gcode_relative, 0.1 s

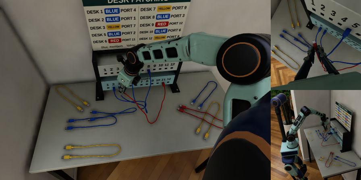R 523 312 189, 18 26 -95, 82 -58 0, 13. Base. Camera -2 252 820, 64 -1 -77, 1 -100 2

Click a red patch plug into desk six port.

G91 G1 X5.4 Y-6.1 Z7.9 A0.2 B0.4 C-4.0 S0.0
